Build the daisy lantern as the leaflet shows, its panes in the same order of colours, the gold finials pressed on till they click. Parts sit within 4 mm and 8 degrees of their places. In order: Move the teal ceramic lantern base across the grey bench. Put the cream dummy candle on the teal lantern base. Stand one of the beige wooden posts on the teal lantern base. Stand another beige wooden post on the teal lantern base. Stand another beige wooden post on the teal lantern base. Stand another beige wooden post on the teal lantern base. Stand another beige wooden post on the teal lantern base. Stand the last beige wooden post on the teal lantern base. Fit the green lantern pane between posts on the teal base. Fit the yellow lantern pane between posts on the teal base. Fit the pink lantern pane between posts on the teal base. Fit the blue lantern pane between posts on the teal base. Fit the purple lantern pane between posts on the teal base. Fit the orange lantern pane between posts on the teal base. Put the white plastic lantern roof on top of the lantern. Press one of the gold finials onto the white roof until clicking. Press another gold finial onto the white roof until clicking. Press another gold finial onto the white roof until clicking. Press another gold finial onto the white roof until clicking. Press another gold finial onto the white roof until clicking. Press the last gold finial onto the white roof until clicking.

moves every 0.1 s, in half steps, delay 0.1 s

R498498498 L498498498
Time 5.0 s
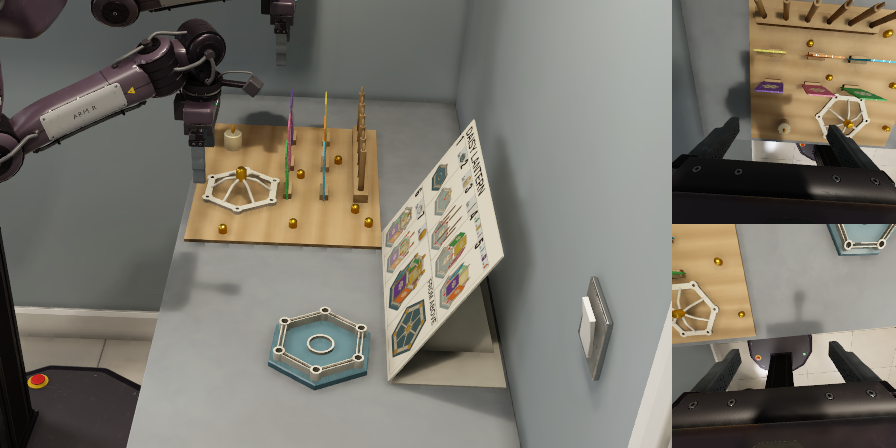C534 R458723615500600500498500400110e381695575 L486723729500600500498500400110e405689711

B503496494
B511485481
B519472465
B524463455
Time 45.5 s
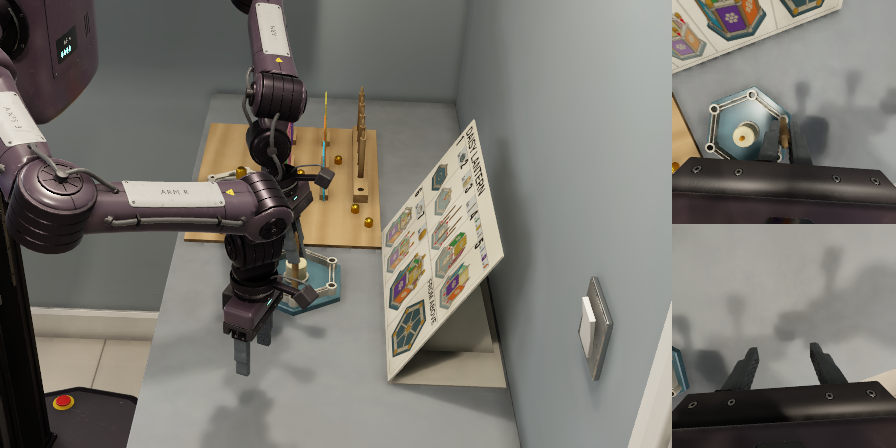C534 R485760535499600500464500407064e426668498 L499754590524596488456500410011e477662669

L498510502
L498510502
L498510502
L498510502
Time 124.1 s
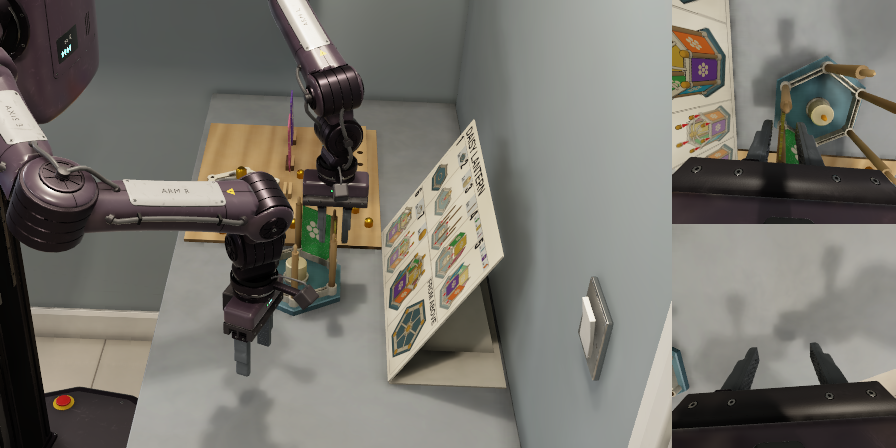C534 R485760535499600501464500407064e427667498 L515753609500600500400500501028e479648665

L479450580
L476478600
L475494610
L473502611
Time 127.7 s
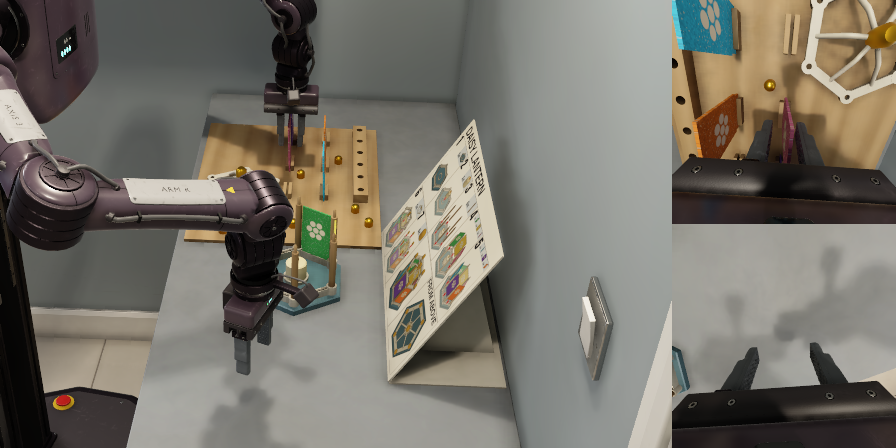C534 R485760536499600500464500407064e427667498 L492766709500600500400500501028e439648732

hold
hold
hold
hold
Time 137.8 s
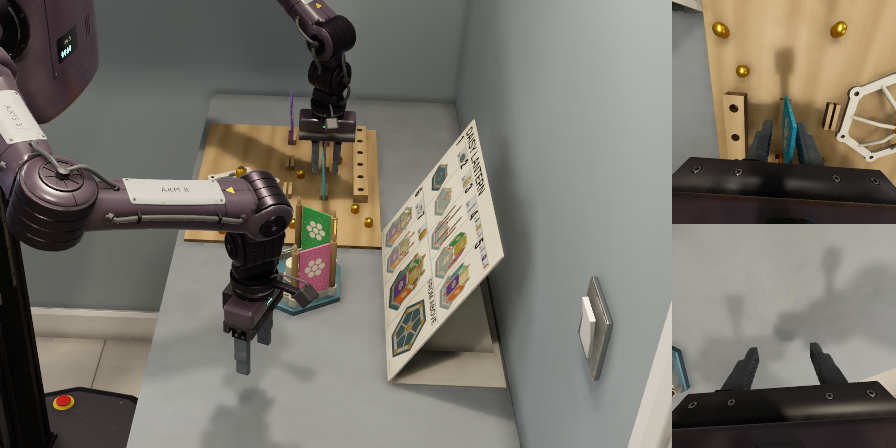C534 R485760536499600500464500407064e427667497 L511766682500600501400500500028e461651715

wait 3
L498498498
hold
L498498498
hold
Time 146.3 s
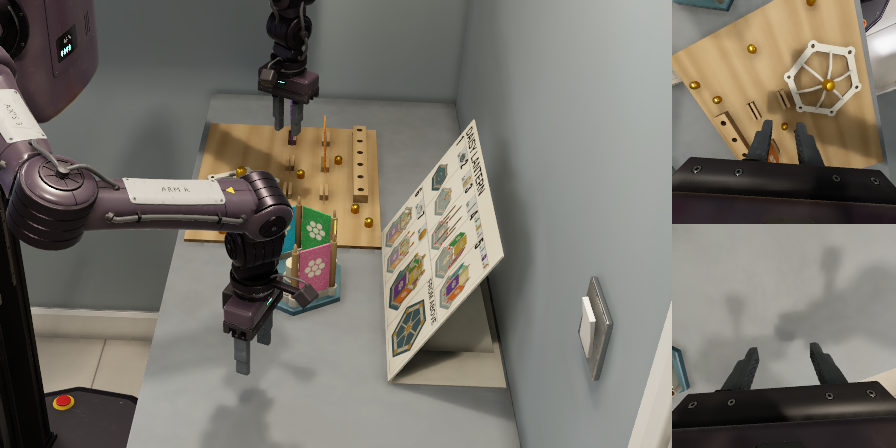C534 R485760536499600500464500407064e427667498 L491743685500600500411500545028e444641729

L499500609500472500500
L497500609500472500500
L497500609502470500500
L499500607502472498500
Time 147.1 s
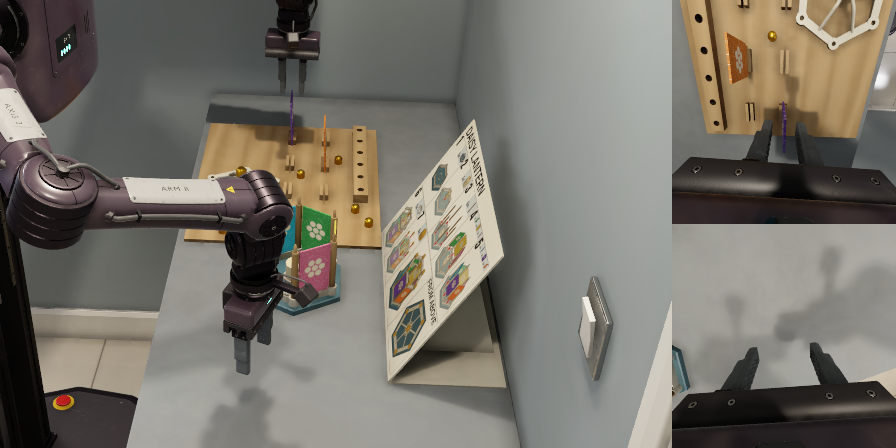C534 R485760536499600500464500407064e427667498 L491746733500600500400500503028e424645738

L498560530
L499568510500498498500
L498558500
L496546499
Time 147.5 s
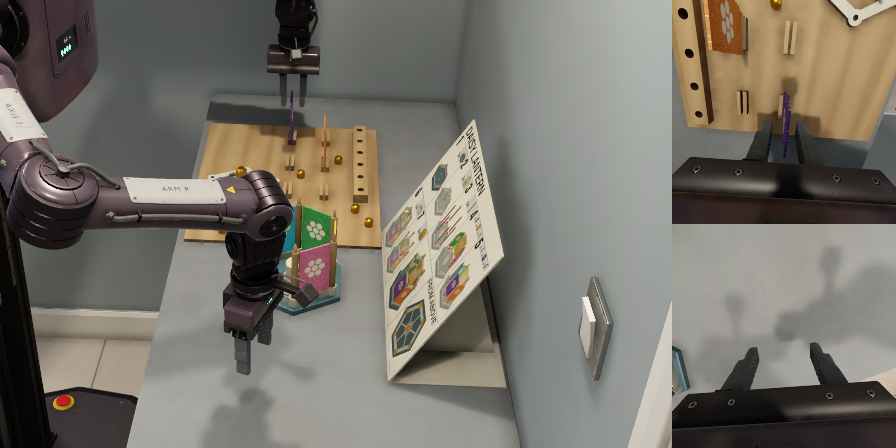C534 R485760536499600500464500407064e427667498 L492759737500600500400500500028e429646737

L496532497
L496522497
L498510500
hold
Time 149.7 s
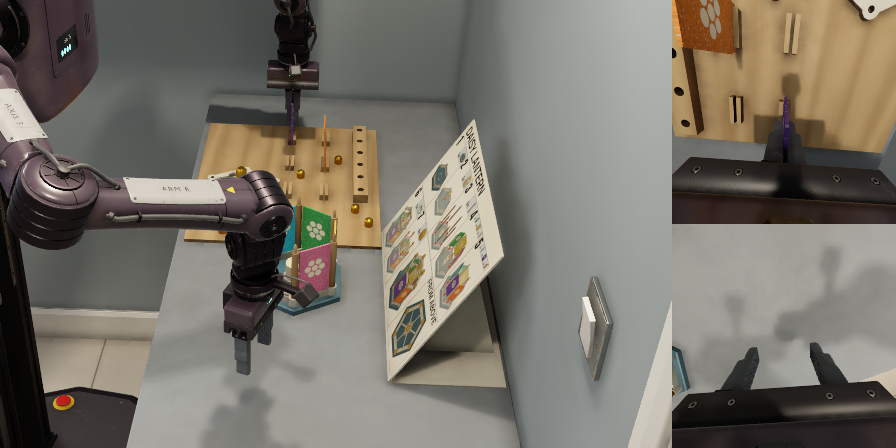C534 R485760536499600500464500407064e427667498 L492766737501600500400501500002e433648735

L497450494
L495438475
L493446447
L493458418
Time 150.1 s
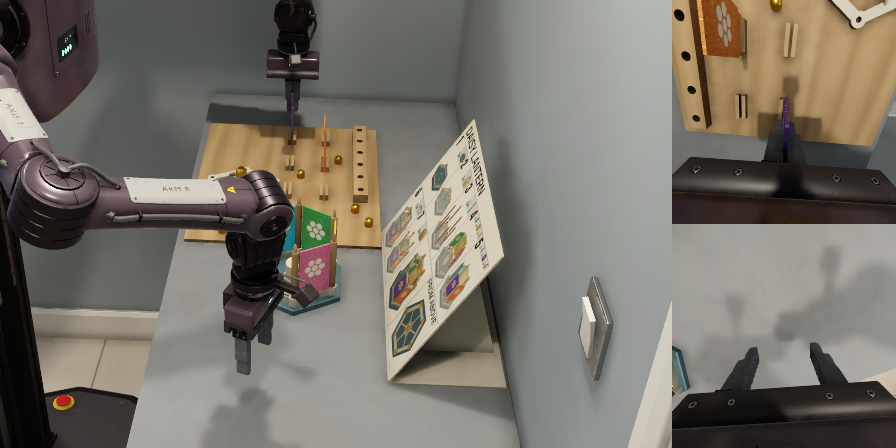C534 R485760536499600500464500407064e427667498 L491756733501600500400501500002e427646737

L494468400
L492472394
L491472392
L489472391
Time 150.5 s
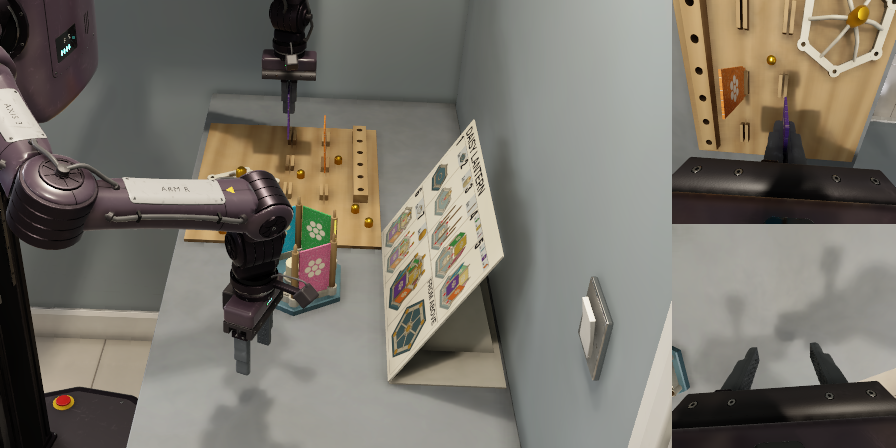C534 R485760536499600500464500407064e427667498 L490750715501600501400501500002e428646737

L488472393e547492482
L490472394e556490477
L491472392e560492472
L489472391e565494465
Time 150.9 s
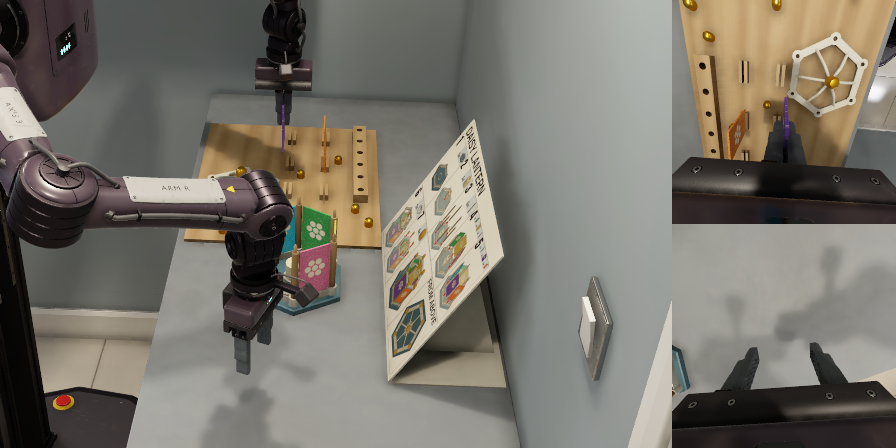C534 R485760536499600500464500407064e427667498 L488744688501600501400501500002e439644732

L490472394e567492457
L490472394e572490447
L490472394
L490472394
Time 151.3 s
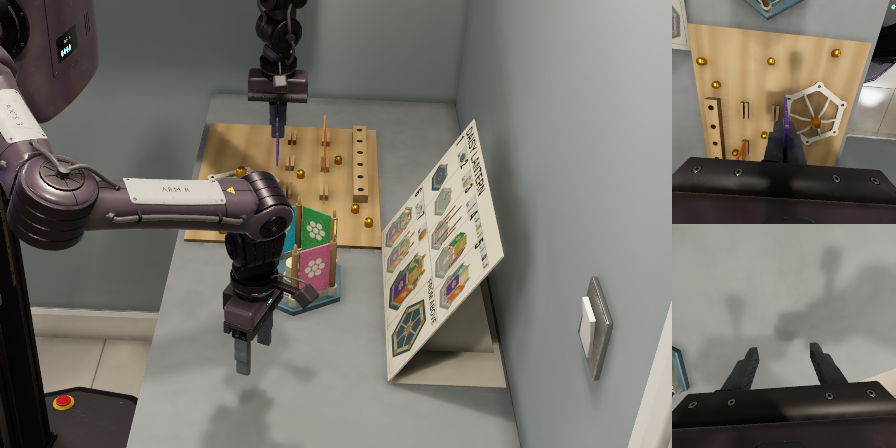C534 R485760536499600500464500407064e427667498 L487739668500600500400500500002e450643725

L488472393e571478423
L488472393e568470414
L492472394e561464407
L490476394e553468404
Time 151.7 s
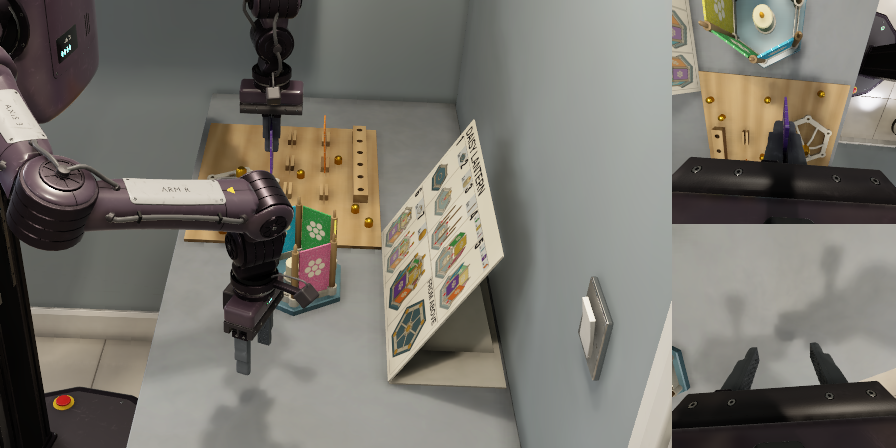C534 R485760536499600500464500407064e427667498 L485733644500600501400500500002e465638710

L490480396e544466399
L491488406e534470402
L493494418e524486412
L493500434
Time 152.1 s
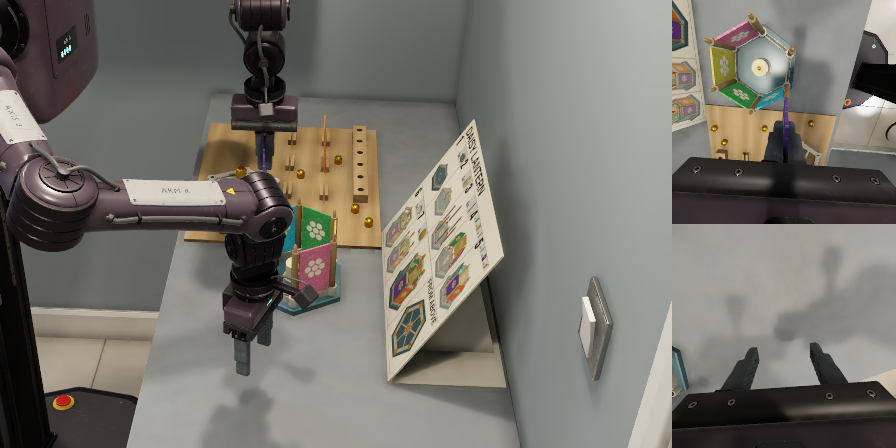C534 R485760535499600500464500407064e427667498 L483729622500600501400500500002e474631689

L495506451
L496510469
L498512486
L499510496
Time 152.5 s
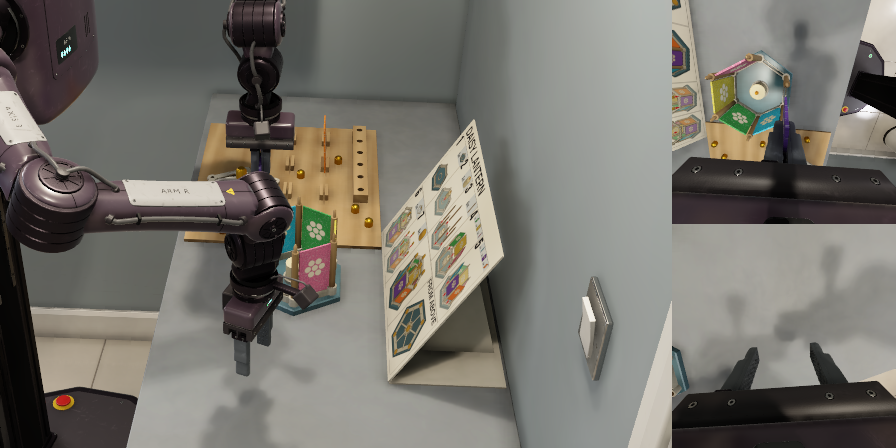C534 R485760535499600501464500407064e427667498 L483730610500600501400500500002e477632677

hold
hold
hold
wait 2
L497500506
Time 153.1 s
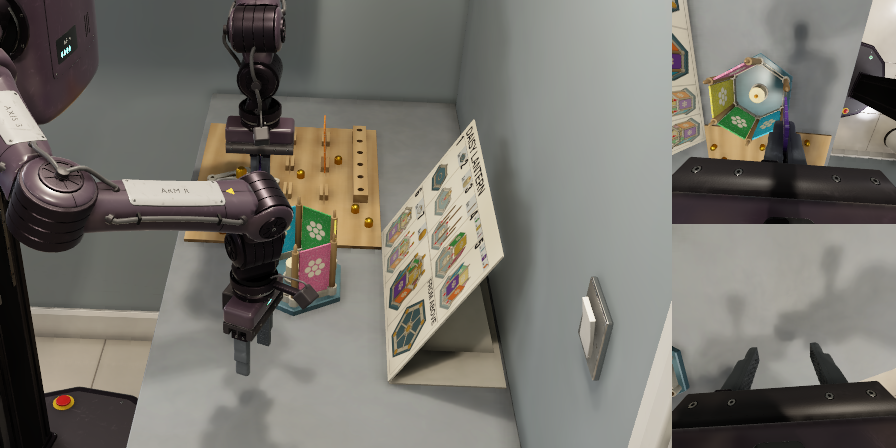C534 R485760535499600500464500407064e427667498 L483731609500600500400500500002e477632676

hold
hold
hold
L497510504
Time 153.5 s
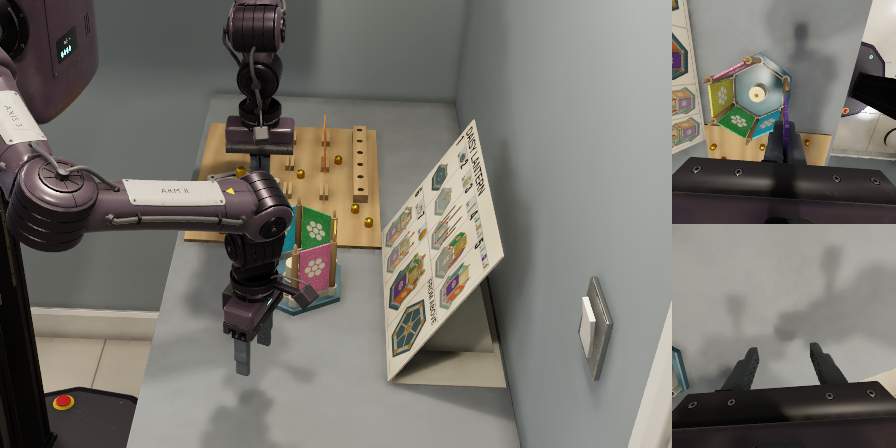C534 R485760535499600500464500407064e427667498 L483732609500600500400500500002e477633677

L497522504500502502500
L497530504
L498536502500500500500
L498538502
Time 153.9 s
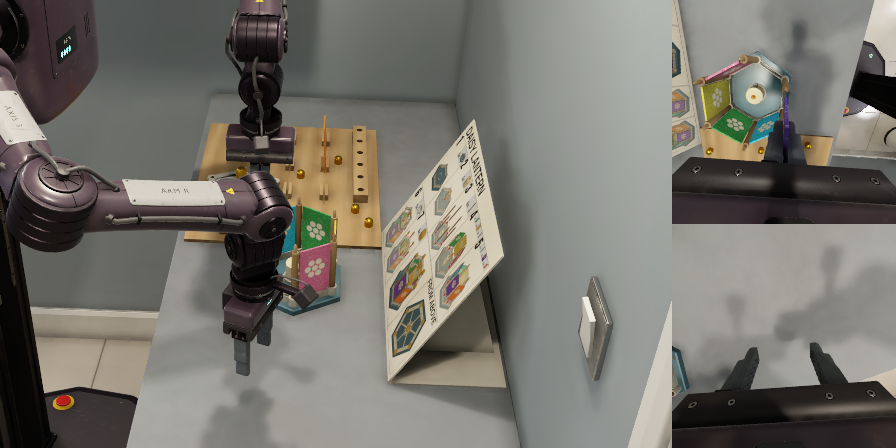C534 R485760535499600500464500407064e427667498 L482737610499600500400499501002e478635676

L498538502
L500544502e504520488
L497552504
L498556502
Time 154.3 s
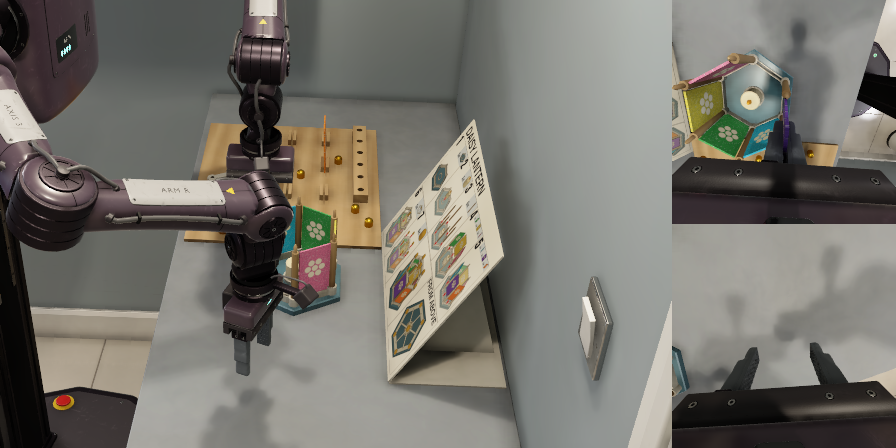C534 R485760535499600500464500407064e427667498 L483747610499600500400499501002e479640674

L498556502
L500548502
L497540504
L498528502
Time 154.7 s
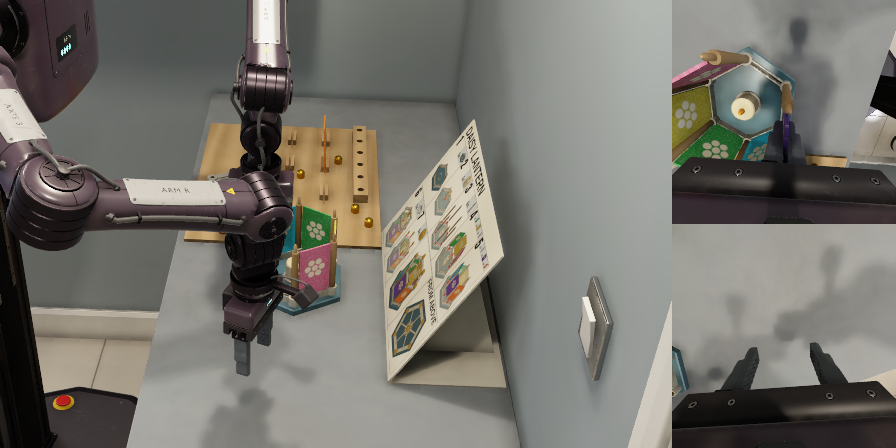C534 R485760535499600500464500407064e427666498 L482759610499600500400499501002e479649671

L498520502
L498516502
L497516504
L498512502
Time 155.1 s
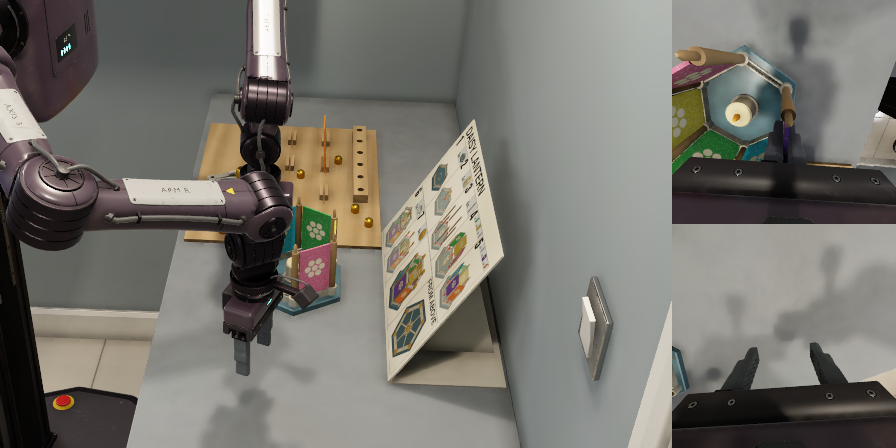C534 R485760535499600500464500407064e427666498 L482763610500600500400500501002e479651670

L498508502
hold
hold
L498498502
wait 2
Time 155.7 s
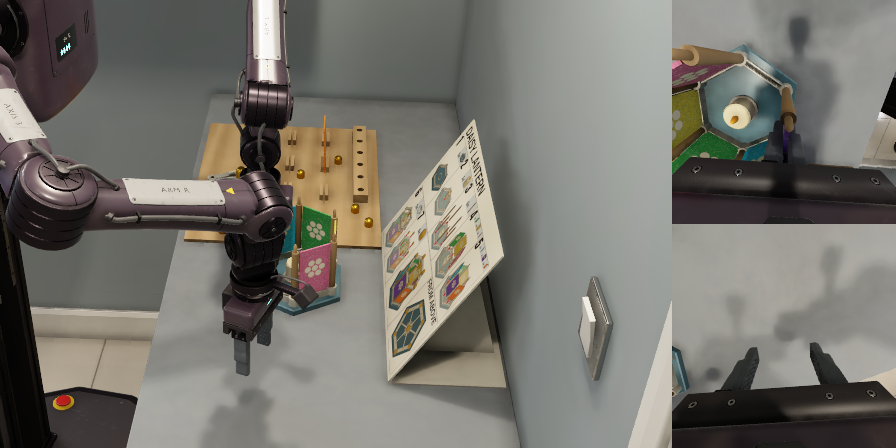C534 R485760535499600500464500407064e427666498 L482765610500600500400500501002e478652670

hold
L498498502500500500526
hold
hold
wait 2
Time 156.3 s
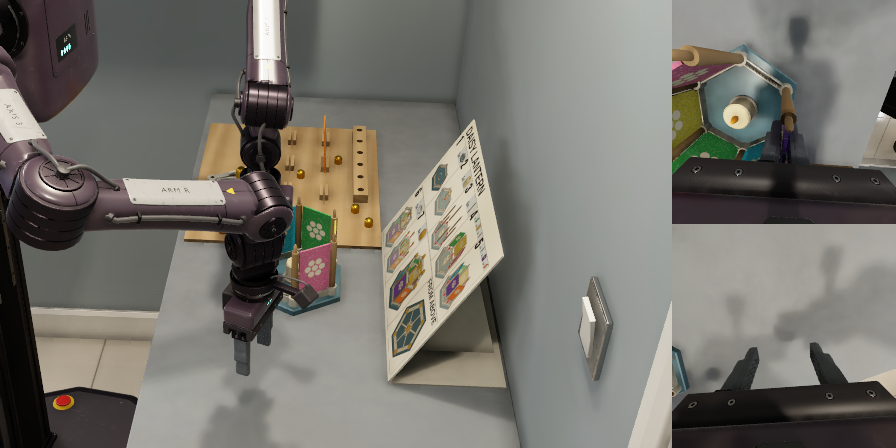C534 R485760535499600500464500407064e427666498 L482765610500600500400500501015e478652670

hold
L500488502
L499462504
L497434504
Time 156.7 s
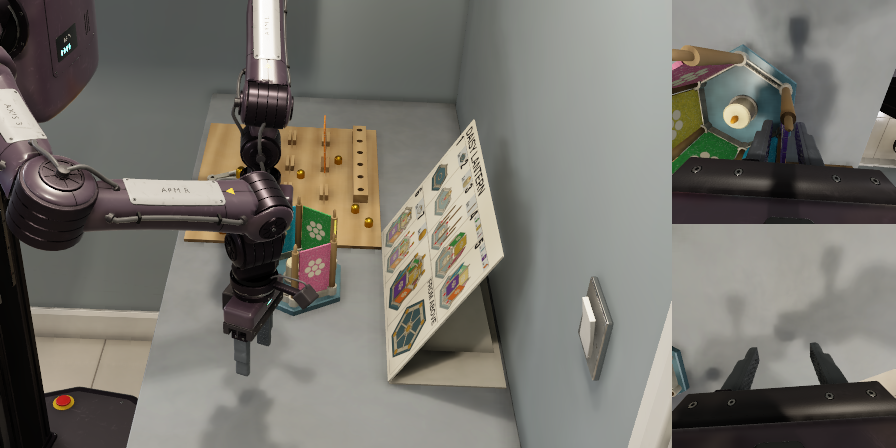C534 R485760535499600500464500407064e427666498 L482764610499600500400499501028e479651670

L499414506
L504414519e498446530
L510434546
L516460573
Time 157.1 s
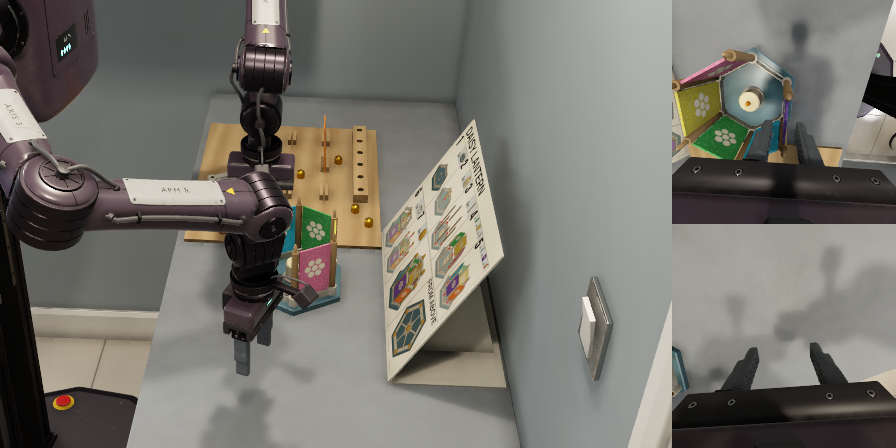C534 R485760535499600501464500407064e427666498 L483747611500600500400500501028e478642676

L524482592
L527496601
L526502603e470490575
L527502601e466490570
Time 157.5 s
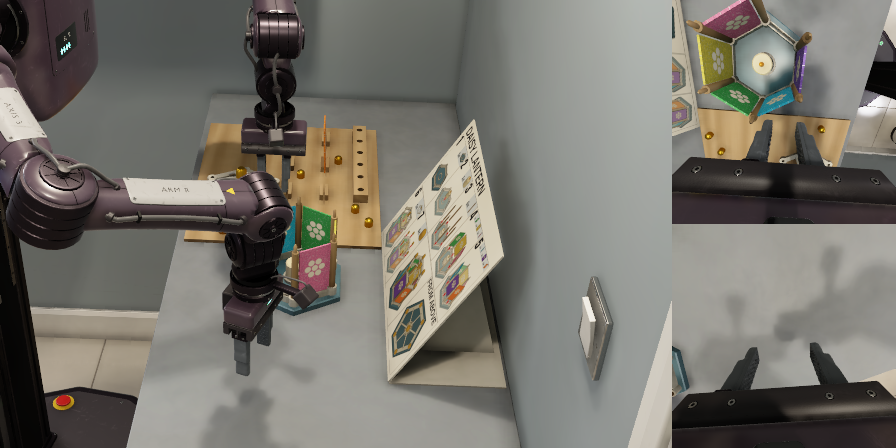C534 R485760535499600500464500407064e427666498 L488742630500600500400500501028e474637693

L525500598e465494564
L525500598e461504565
L527502601e457516563
L526502603
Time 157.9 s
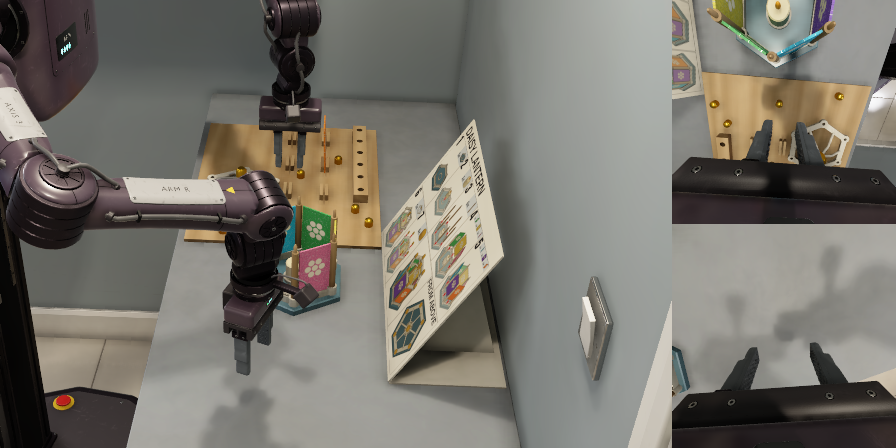C534 R485760535499600500464500407064e427667498 L495743654499600500400499501028e462637713

L529500601
L527500599
L525502598
L525502598
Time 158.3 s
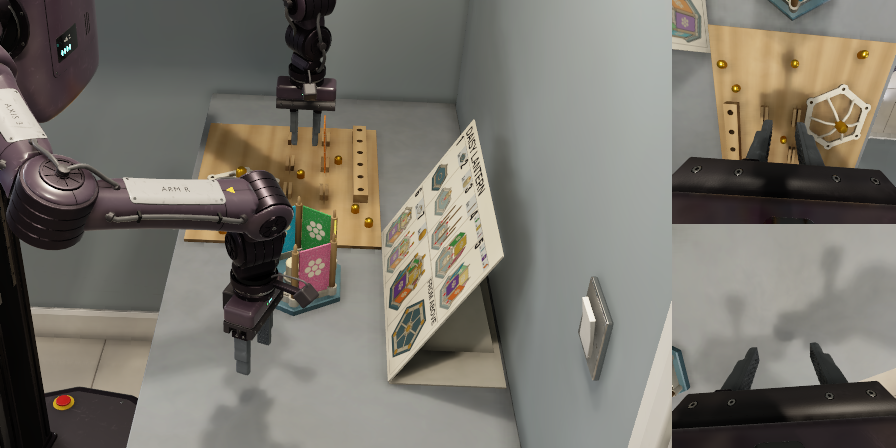C534 R485760536499600500464500407064e427667498 L501743674499600500400499501028e455638721

L527500599
L527502597
L524506590
L520516577
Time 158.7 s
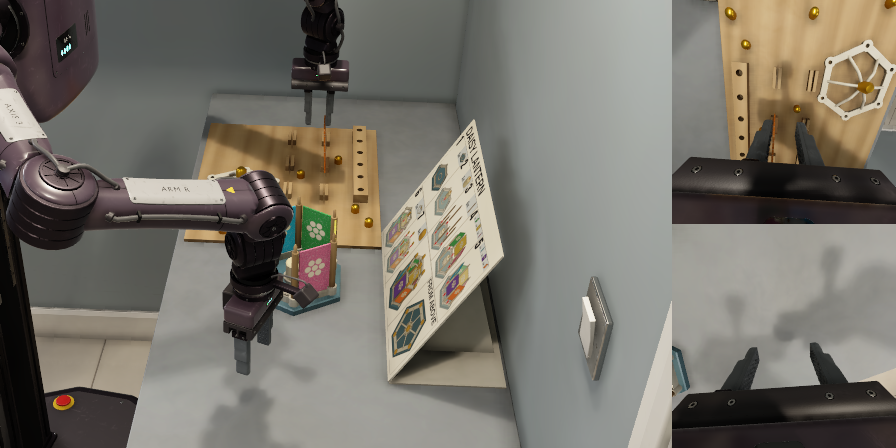C534 R485760536499600500464500407064e427667498 L507744696499600500400499501028e449640726

L514534558
Re503502505 L509552538e516528488
L502564516e520536485
L497562504
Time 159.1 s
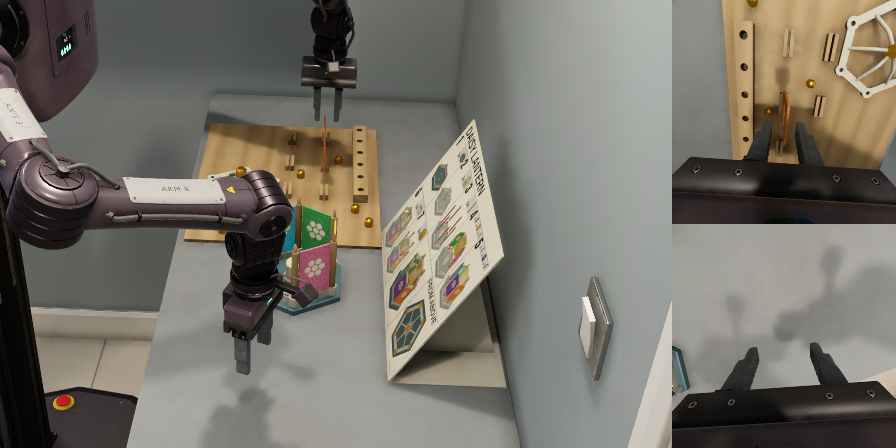C534 R485760536499600500464500407064e427667498 L511751709499600500400499501028e449643726

L498550498
L498538498
L496528497
L496516497
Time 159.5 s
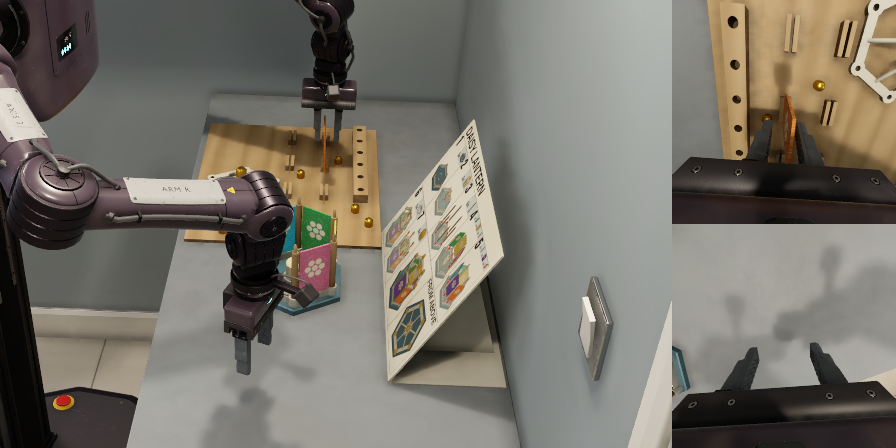C534 R485760536499600500464500407064e427667498 L511764710499600500400499501028e452649723

L498506498
hold
hold
hold
